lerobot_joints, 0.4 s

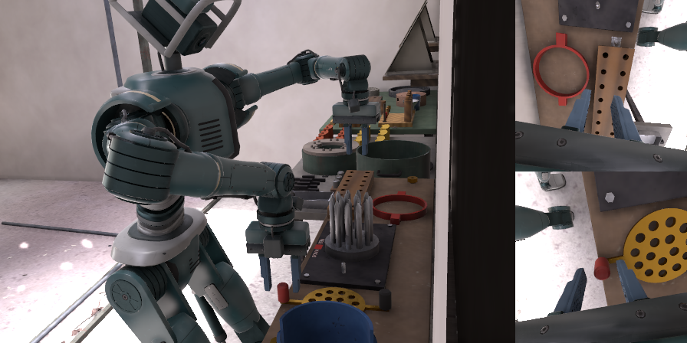R joints 104 59 -124 134 -100 70 -18, 315 -219 41, 1 0 -100, 100 6 1, 44. L joints 102 61 -93 118 -82 94 -41, 392 253 172, 0 1 -100, -99 14 0, 30. Torso joints 408. Base. Camera 585 -1039 540, -33 90 -30, 94 32 -8
{"right_j1.pos": 104.5, "right_j2.pos": 58.7, "right_j3.pos": -123.6, "right_j4.pos": 134.4, "right_j5.pos": -100.1, "right_j6.pos": 69.5, "right_j7.pos": -18.2, "right_grip.pos": 40, "left_j1.pos": 101.6, "left_j2.pos": 61.4, "left_j3.pos": -92.5, "left_j4.pos": 118.4, "left_j5.pos": -81.6, "left_j6.pos": 94.4, "left_j7.pos": -40.7, "left_grip.pos": 27, "t1.pos": 407.8, "forward.pos": 0.0, "left.pos": 0.0, "turn_left.pos": 0.0}

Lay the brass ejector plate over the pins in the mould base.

{"right_j1.pos": 103.3, "right_j2.pos": 58.4, "right_j3.pos": -124.1, "right_j4.pos": 133.9, "right_j5.pos": -101.4, "right_j6.pos": 68.8, "right_j7.pos": -17.9, "right_grip.pos": 3, "left_j1.pos": 101.6, "left_j2.pos": 61.4, "left_j3.pos": -92.5, "left_j4.pos": 118.4, "left_j5.pos": -81.7, "left_j6.pos": 94.4, "left_j7.pos": -40.7, "left_grip.pos": 27, "t1.pos": 407.8, "forward.pos": 0.0, "left.pos": 0.0, "turn_left.pos": 0.0}
